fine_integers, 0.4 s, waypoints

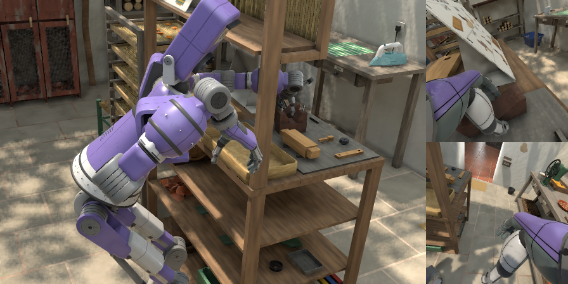R 239 -367 258, -18 18 -97, 98 5 -17, 80, tips 15 -1 124, 21 95 125, 4 94 125, -12 95 122. L 601 506 38, 27 14 -95, 46 -89 0, 53, tips 15 -13 124, 23 -82 125, 6 -81 125, -10 -40 66. Base. Camera 69 -1470 864, 9 89 -44, 100 -8 5
23910,-36686,25842,-20011,-20737,-104,8027,1505,-88,12447,2078,9454,12536,398,9424,12540,-1244,9535,12171,60078,50588,3808,-29455,-7104,-4605,5303,1494,-1340,12435,2347,-8183,12510,626,-8103,12535,-963,-4016,6611,0,0,0

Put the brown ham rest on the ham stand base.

23897,-36689,25843,-20006,-20727,-75,8032,1530,-86,12472,2109,9468,12558,403,9406,12538,-1247,9519,12172,60094,50561,3389,-29461,-7096,-4629,3358,1485,-2065,12426,2346,-6831,12502,617,-7046,12501,-1063,-4016,6612,-6,3,1
